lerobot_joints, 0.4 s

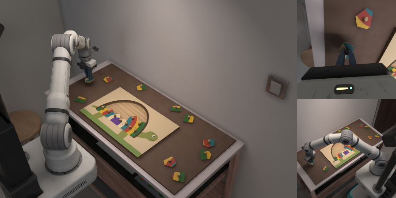R joints -44 49 76 0 55 30, 530 449 873, 1 0 -100, 24 -97 0, 11. Torso joints 474. Base. Camera -346 -1012 2068, 52 57 -64, 72 -70 -3
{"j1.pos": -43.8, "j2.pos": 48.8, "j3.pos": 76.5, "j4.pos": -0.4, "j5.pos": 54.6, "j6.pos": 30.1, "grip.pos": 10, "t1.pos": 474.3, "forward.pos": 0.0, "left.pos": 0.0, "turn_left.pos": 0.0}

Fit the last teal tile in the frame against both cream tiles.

{"j1.pos": -36.9, "j2.pos": 38.7, "j3.pos": 95.6, "j4.pos": -0.2, "j5.pos": 45.7, "j6.pos": 3.2, "grip.pos": 0, "t1.pos": 474.3, "forward.pos": 0.1, "left.pos": 0.0, "turn_left.pos": 0.0}
